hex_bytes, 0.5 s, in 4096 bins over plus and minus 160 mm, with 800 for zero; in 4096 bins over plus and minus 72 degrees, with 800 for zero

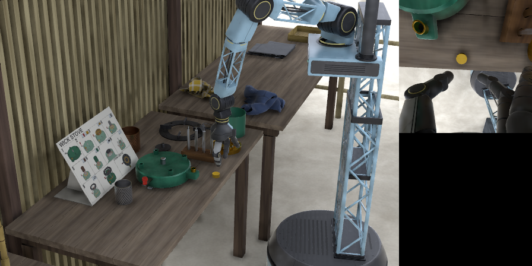R 98 1325 2498, 1 100 0, 39 -1 92, 53, tips 0 -40 176, 30 122 159, 0 37 178, -30 122 159. Base. Camera 1420, 0 43 90, 100 0 0

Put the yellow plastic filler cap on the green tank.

8627A49AC8027FE807A56800800800800800800800800800800800800800800800
